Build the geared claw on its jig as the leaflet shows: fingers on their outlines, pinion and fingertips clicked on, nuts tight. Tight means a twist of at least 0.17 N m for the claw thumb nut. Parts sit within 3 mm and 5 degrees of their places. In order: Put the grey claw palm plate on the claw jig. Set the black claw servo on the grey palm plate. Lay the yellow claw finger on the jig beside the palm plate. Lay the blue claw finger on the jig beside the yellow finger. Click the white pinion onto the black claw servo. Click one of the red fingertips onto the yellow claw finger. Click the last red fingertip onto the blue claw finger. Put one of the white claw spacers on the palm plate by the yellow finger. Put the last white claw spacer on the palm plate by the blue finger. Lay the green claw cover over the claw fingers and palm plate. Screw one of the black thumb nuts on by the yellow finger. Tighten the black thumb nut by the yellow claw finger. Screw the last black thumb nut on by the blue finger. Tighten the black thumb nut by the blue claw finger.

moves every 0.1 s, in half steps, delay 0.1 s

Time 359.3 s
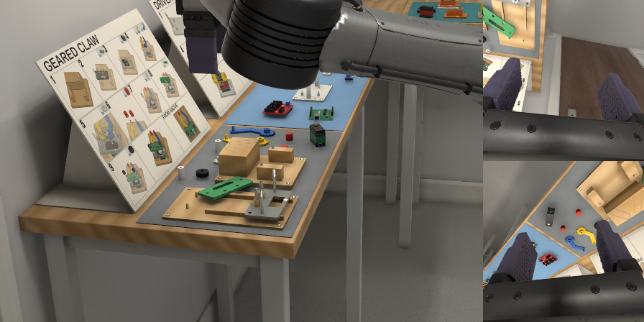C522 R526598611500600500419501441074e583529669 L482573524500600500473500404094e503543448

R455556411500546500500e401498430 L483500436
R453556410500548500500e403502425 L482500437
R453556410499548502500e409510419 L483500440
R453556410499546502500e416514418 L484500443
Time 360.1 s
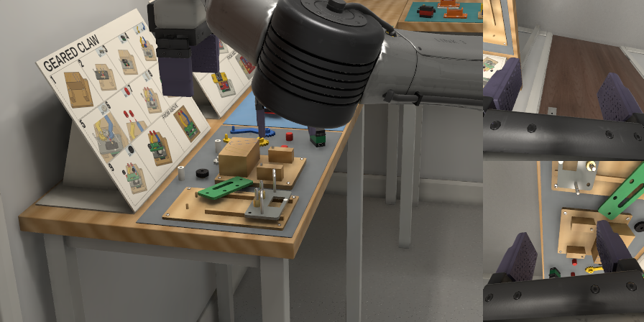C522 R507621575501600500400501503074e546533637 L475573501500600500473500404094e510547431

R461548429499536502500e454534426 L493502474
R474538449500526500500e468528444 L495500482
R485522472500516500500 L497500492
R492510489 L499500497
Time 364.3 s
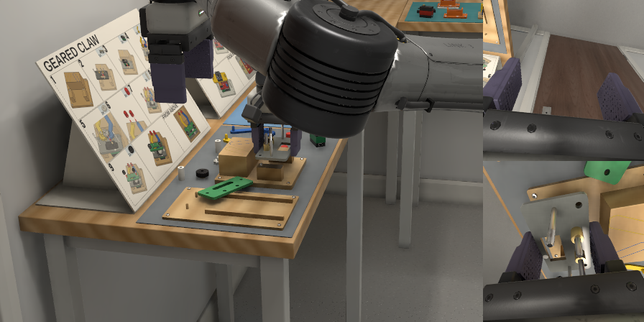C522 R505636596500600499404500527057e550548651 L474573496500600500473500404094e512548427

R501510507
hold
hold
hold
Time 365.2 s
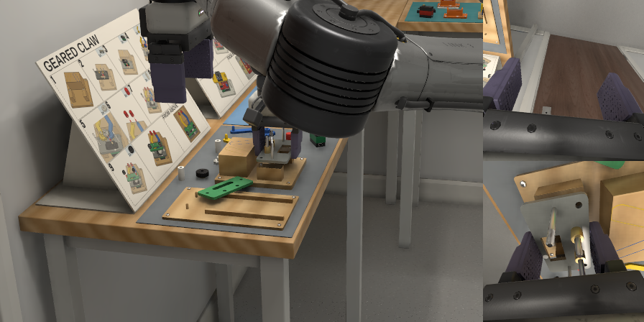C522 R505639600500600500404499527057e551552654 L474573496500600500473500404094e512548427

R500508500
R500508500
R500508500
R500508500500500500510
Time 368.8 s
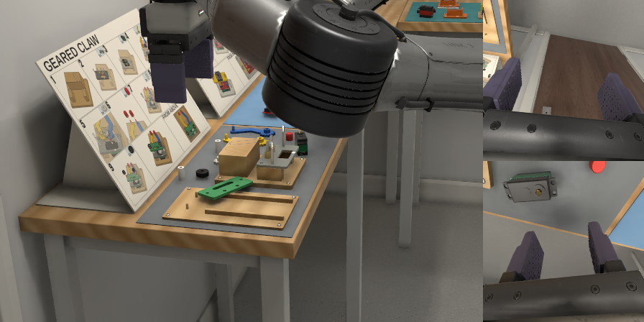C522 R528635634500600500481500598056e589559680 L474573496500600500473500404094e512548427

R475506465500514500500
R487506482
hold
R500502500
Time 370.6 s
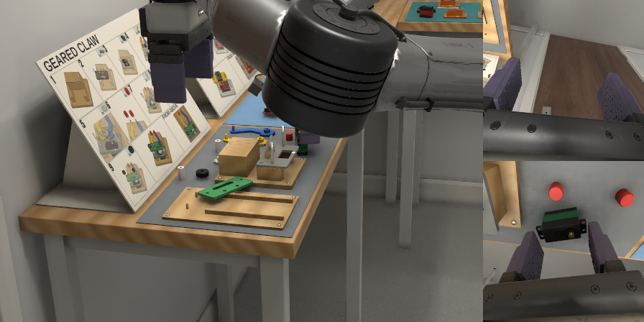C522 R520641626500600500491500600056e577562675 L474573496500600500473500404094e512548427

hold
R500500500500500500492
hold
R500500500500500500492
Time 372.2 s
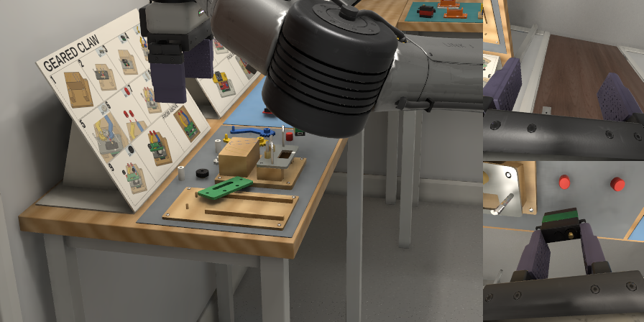C522 R519628622498600502497498600039e577555674 L474573496500600500473500404094e512548427

R477424429504528509500e455448460
R475456420504530509500
R475496420506530510500
R482544437504524509500
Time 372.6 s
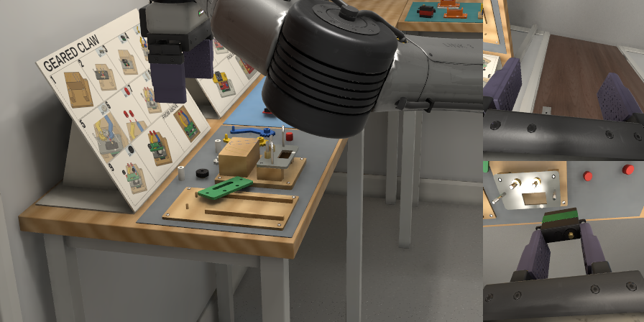C522 R514613608494600506516495599039e568546666 L474573496500600500473500404094e512548427

R489576463502514505500
R496578485499506502500
R499560497e484526492
R500534500e490514493
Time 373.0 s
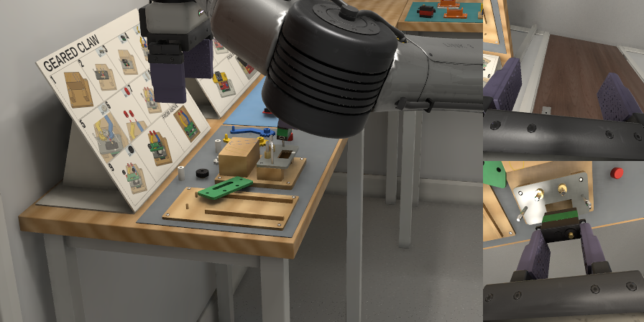C522 R512623599491599510528493596039e558551660 L474573495500600500473500404094e512548427

R500516500
hold
hold
hold
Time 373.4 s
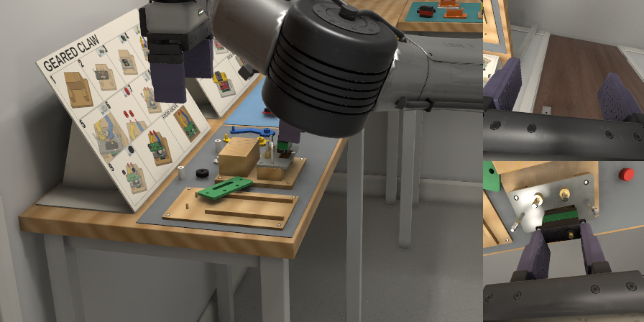C522 R512630599491599509528494596039e556553659 L474573495500600500473500404094e512548427

R500502500
R500506500501500503500
R500508500
R500510500
R500508500
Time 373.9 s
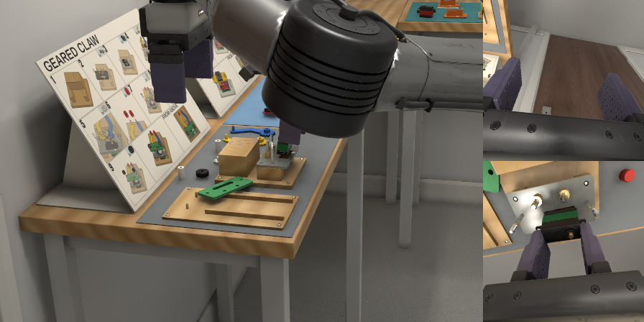C522 R512631599489599510528494596039e556553659 L474573495500600500473500404094e512548427

R501506498
R503502495
R503502495
R502504496499500497500
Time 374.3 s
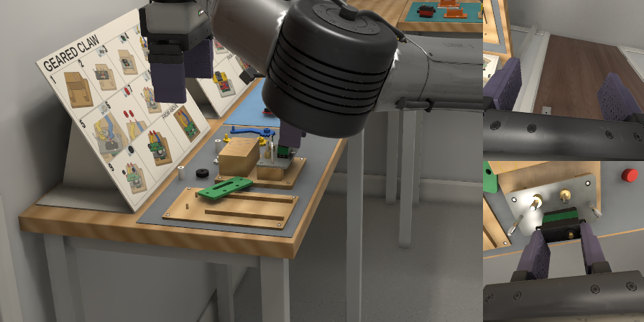C522 R512632599489599510528494596039e556554659 L474573496500600500473500404094e512548427

R499508502496500494500
R498510504493500492500
R496510503491500491500
R496510503491500491500
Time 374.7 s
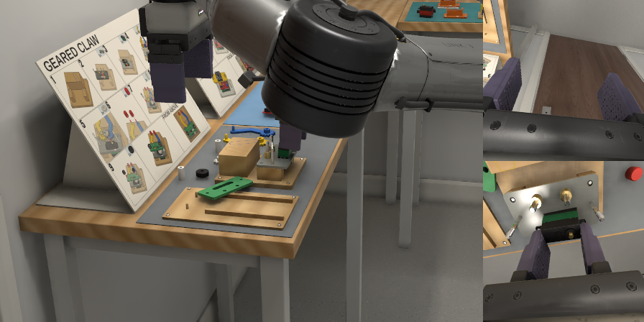C522 R512633599493599507528495596039e556556659 L474573496500600500473500404094e512548427

R496510503493500492500
R498510504493500492500
R499510502
R499512502
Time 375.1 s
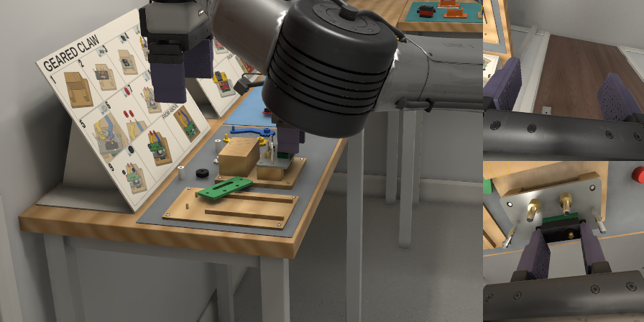C522 R511635599499600501528499596039e556558660 L474573495500600500473500404094e512548427

R500512500
R500512500500500500510
R500508500500500500508
hold
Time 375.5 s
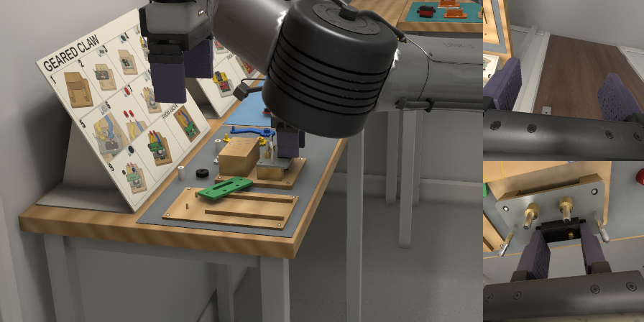C522 R511638599500600501528499596039e556560660 L474573495500600500473500404094e512548427

hold
hold
hold
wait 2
R500484500
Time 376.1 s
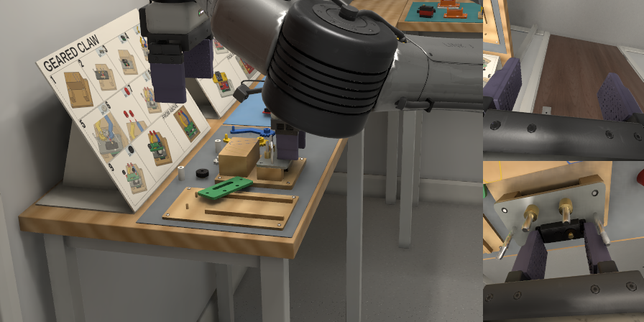C522 R511638600500600501528499596047e556560660 L474573496500600500473500404094e512548427

R500466500
R500438500
R498422504500498500500e515454505
R490430529500490500500
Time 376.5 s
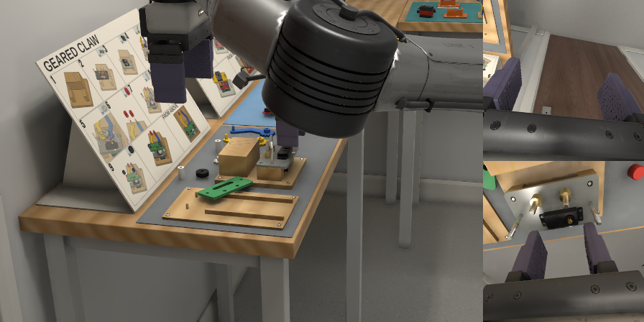C522 R511629599499600501528500596047e557557660 L474573495500600500473500404094e512548427

R482456558498478499500
R474492583499470497500
R470518597500464500492
R468534600500462500500
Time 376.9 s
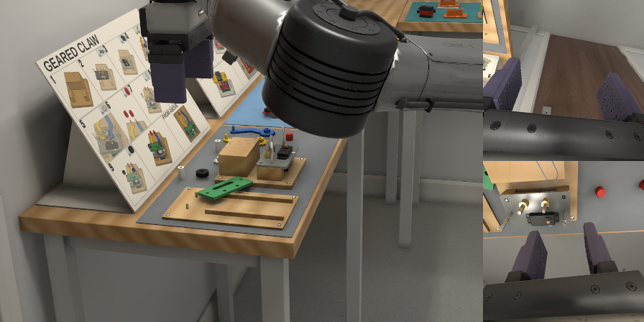C522 R507623612500600500512500599047e564552665 L474573496500600500473500404094e512548427

R469536598500464500500
R471540595502466501500e517524515
R472542587502468501492e511520510
R480538566502474501500
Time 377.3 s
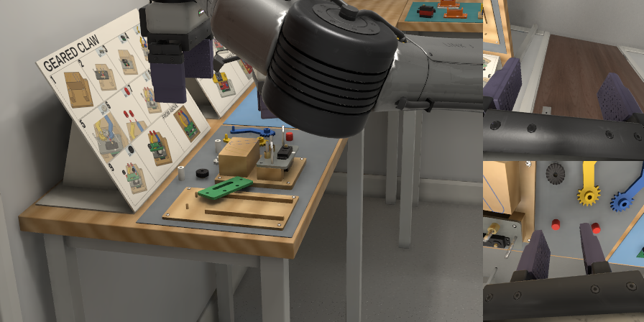C522 R501630632500600500486500599035e569558669 L474573496500600500473500404094e512548427

R488530543500484500497
R495518520500492500500
hold
hold
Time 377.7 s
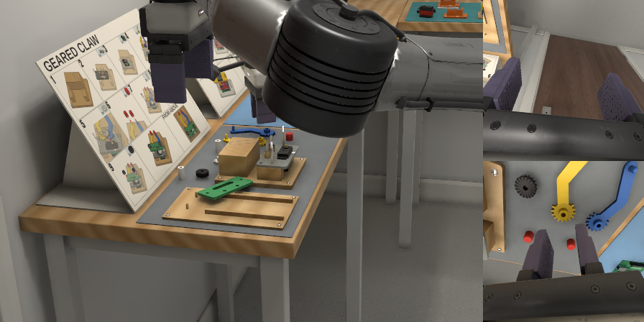C522 R499636640500600500476500597030e569562670 L474573496500600500473500404094e512548427

hold
R492518498
R487534498500498500500
R487546498
R492542498
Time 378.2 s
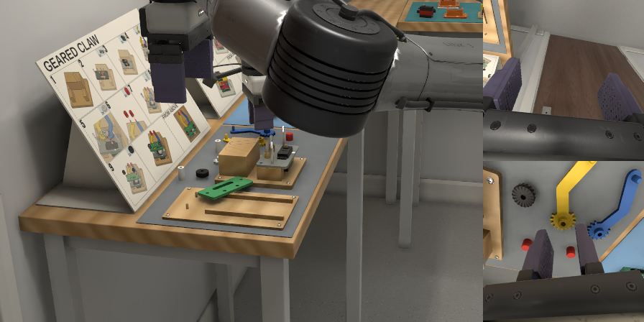C522 R497640640500600500475500597030e568563669 L474573496500600500473500404094e512548427

R498538499
R500528500
R500516500
R500506500
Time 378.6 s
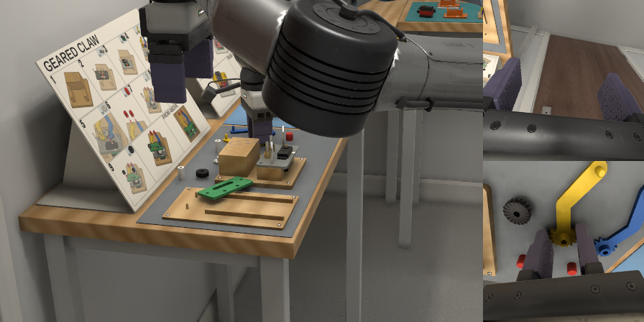C522 R497647639500600500475500597030e566567668 L474573496500600500473500404094e512548427

hold
R500500500500500500492
hold
hold
R500500500500500500492
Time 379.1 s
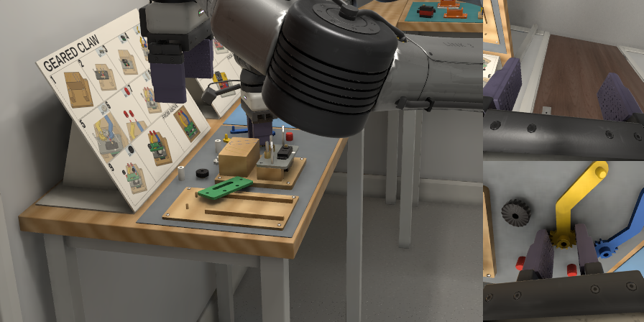C522 R497647639500600500475500597025e566568668 L474573496500600500473500404094e512548427

R500500500500500500492
R500500500500500500492
hold
R500500500500500500494
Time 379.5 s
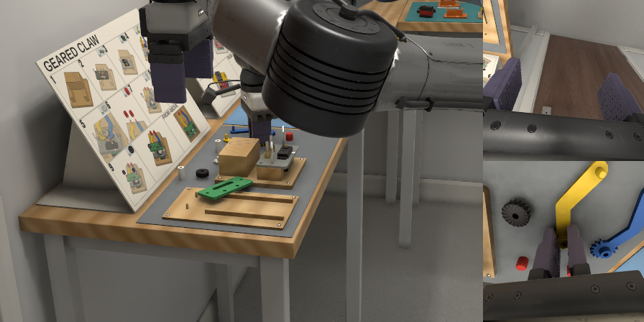C522 R497647639500600500475500597013e566568668 L474573496500600500473500404094e512548427

hold
hold
R500482500
R500460496
R500432482
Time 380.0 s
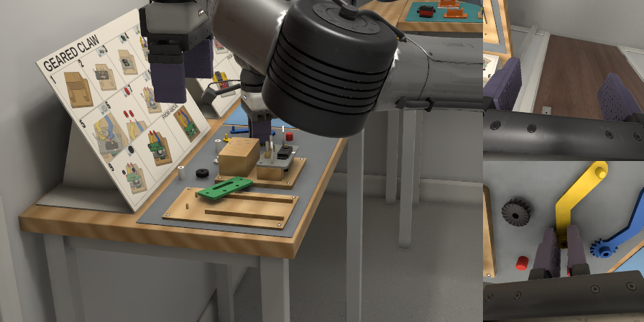C522 R497647639500600500475500597012e566567668 L474573496500600500473500404094e512548427

R503418466e504454500
R506416438500500500500e492448489
R507430414
R508450394
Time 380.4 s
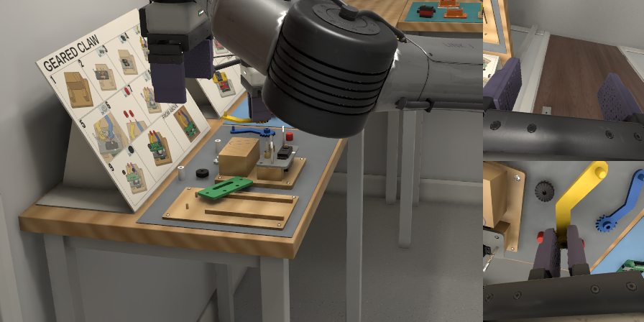C522 R497631633500600500475500597012e566559668 L474573496500600500473500404094e512548427

R510466386
R509484384
R509498388
R508514412
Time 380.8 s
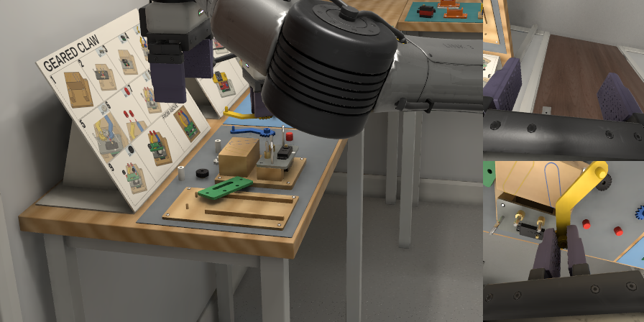C522 R499623610500600500475500597012e559554661 L474573496500600500473500404094e512548427

R504522442
R502520474
R502512492
hold
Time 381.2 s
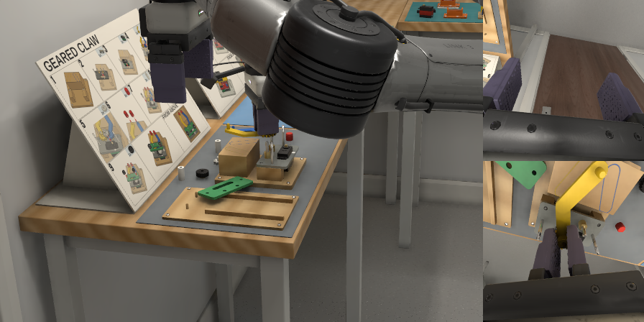C522 R500627597500600500475500597012e552556655 L474573495500600500473500404094e512548427

hold
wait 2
R498504499
R498506499
R498508499e497494496
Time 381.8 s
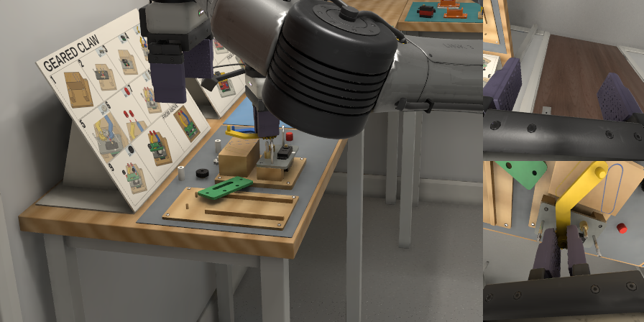C522 R500627597500600500475500597012e552556655 L474573496500600500473500404094e512548427

R497508501e497494496
R498508499e498502499
R500512500
R502512501
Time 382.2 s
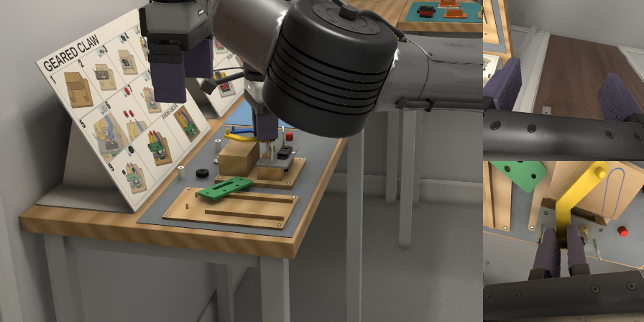C522 R499629597500600500475500597012e551556654 L474573496500600500473500404094e512548427

R500512500
R500512500
R500512500
R500512500
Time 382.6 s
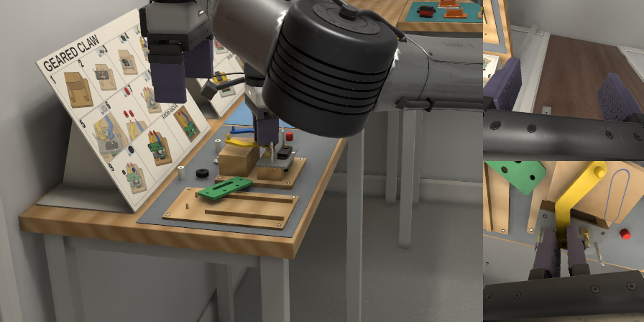C522 R500632597500600500475500597012e551558654 L474573496500600500473500404094e512548427

R500512500
R500510500
R500510500500500500510
R500506500500500500508
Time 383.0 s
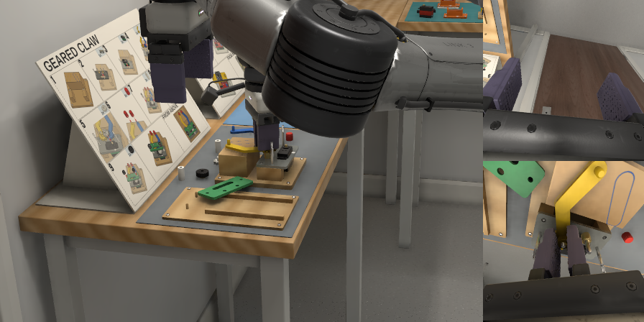C522 R500634597500600500475500597012e551559654 L474573496500600500473500404094e512548427

hold
hold
hold
hold
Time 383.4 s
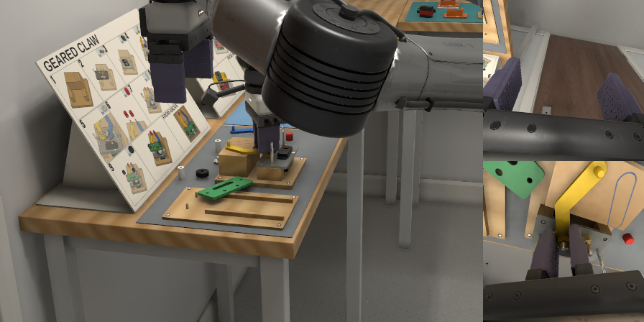C522 R500635597500600500475500597020e550559654 L474573496500600500473500404094e512548427

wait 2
R498484499
R499466502
R500446518500502500500
R503444539500504500510
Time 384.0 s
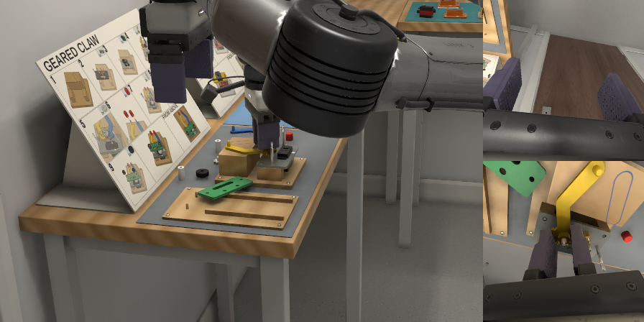C522 R499632597500600500475500597020e551558654 L474573495500600500473500404094e512548427

R504462573500506500500
R506492601500508500500e556494550
R507512617500512500500
R506518619500512500500
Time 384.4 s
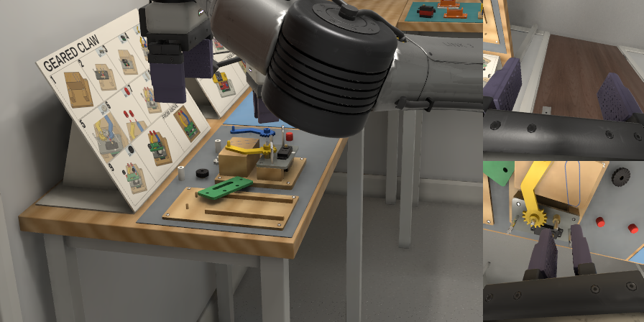C522 R500624610500600500479500598020e559554662 L474573495500600500473500404094e512548427

R507524617500510500500
R505526616502510501500
R504530614502510501500
R504532605500510500500e536514522
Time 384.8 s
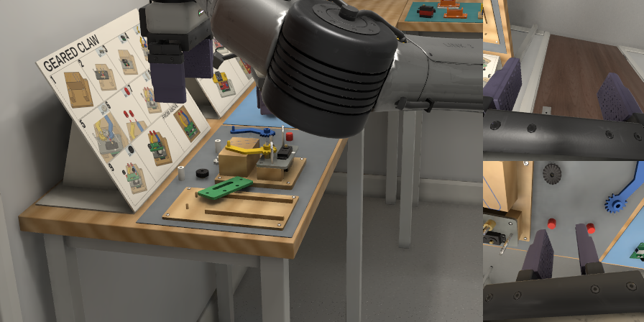C522 R502629634500600500487500599030e571558671 L474573495500600500473500404094e512548427

R505532580500508500500
R503526553
R501518525
R500506509
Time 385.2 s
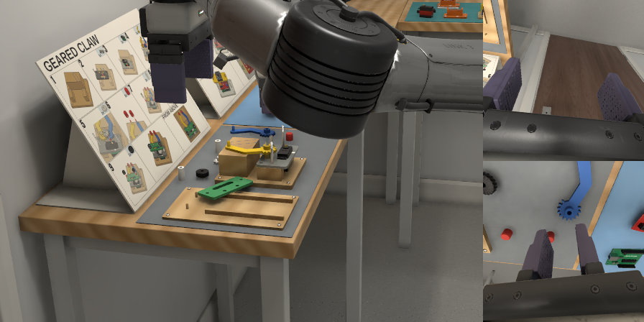C522 R503635651500600500492500600030e576561674 L474573496500600500473500404094e512548427

hold
R500500500
R498504499
R494518499501502498500
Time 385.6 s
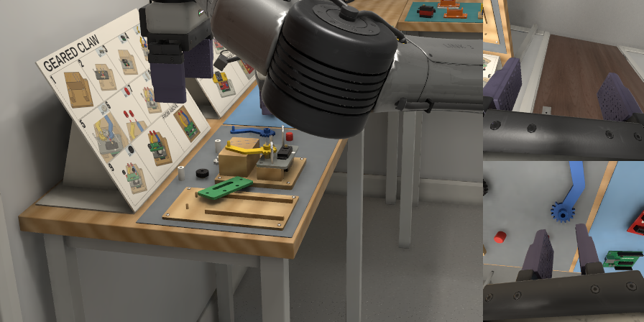C522 R503636653499600500492500600030e577562674 L474573496500600500473500404094e512548427

R488532501
R488542501
R491544500
R498538499
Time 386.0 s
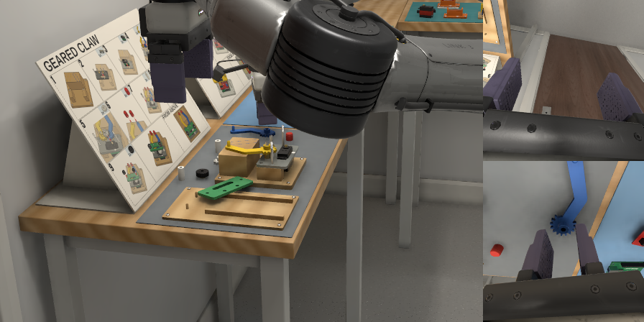C522 R501642653500600500493500600030e574564673 L474573495500600500473500404094e512548427

R500528500
R500516500
hold
hold
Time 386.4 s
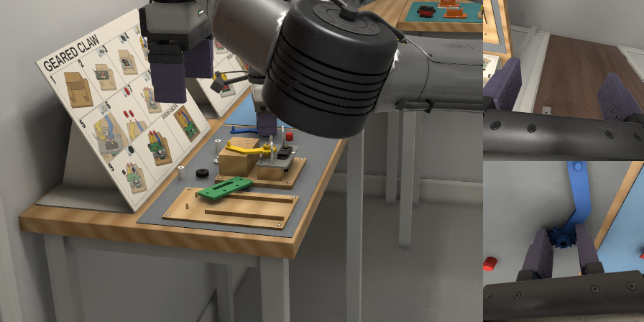C522 R500647653500600501493499600030e572568672 L474573496500600500473500404094e512548427

R500500500500500500492
hold
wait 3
R500500500500500500492
hold
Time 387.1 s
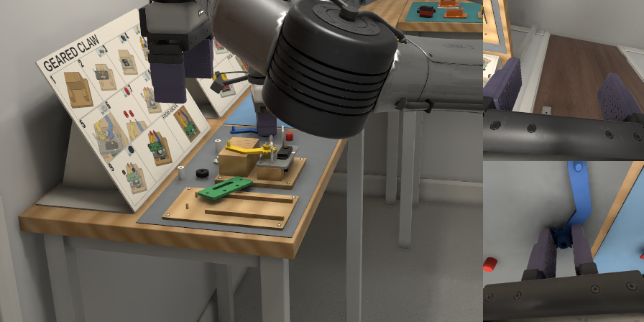C522 R500648653500600501493499600022e572568672 L474573496500600500473500404094e512548427

R500500500500500500494
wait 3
R500500500500500500495
hold
hold
R500486500
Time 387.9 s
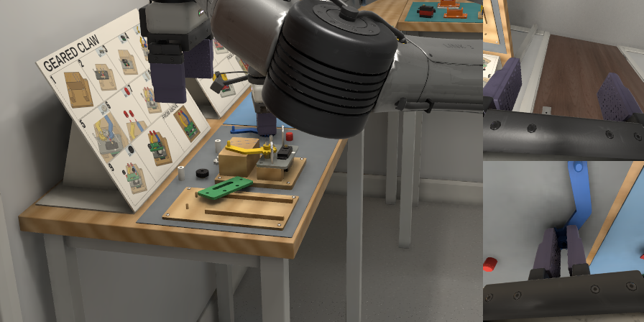C522 R500648653500600501493499600012e572568672 L474573496500600500473500404094e512548427

R500470496
R501452480
R501444462
R502440438
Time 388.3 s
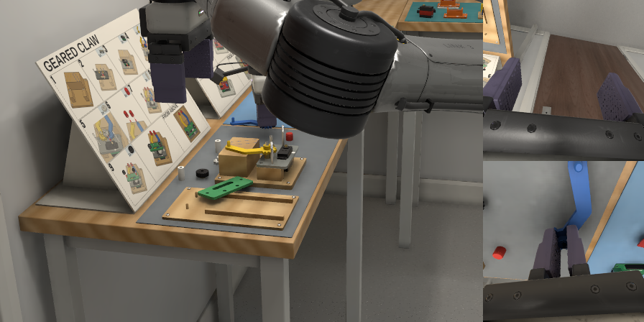C522 R501641650500600501493499600012e573565673 L474573496500600500473500404094e512548427

R502440419e486464488
R504446406e476464481
R504452402e470464476
R503462399
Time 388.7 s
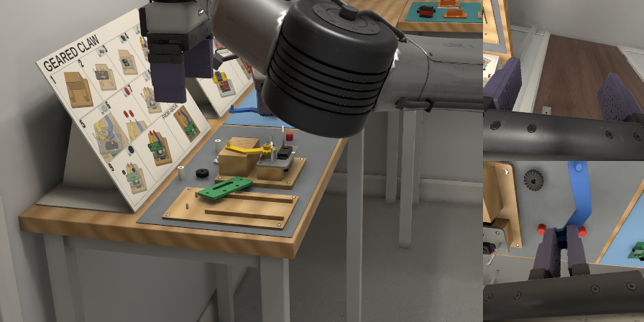C522 R501629634500600501493499600012e570558671 L474573496500600500473500404094e512548427

R504468397
R504480397498502499500
R504492402
R502510428
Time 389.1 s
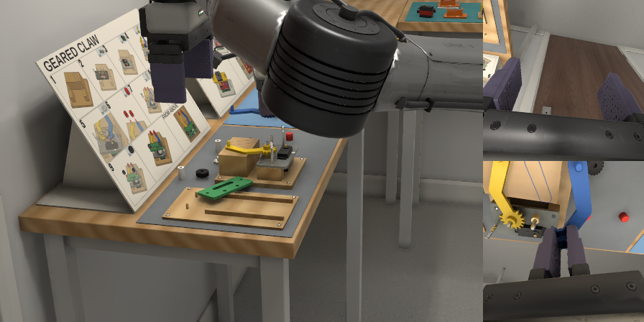C522 R502623613500600500494500600012e562554664 L474573496500600500473500404094e512548427

R502524456
R500522482
R501514494
hold
